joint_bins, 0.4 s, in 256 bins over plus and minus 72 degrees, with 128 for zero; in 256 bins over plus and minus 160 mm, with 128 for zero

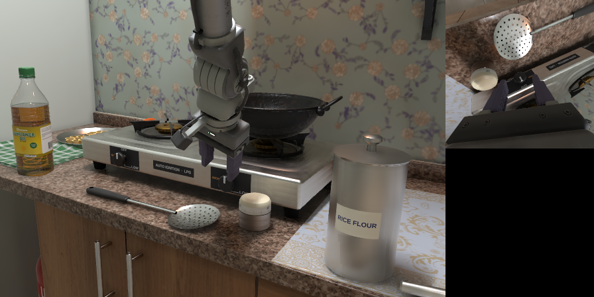R joints 7 53 18 91 5 10 1, 674 110 956, 45 27 -85, 1 95 31, 52. Torso joints 206. Camera 16 -292 1201, 83 50 -26, 52 -85 2

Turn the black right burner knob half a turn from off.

129 131 129 125 128 126 127 141 128
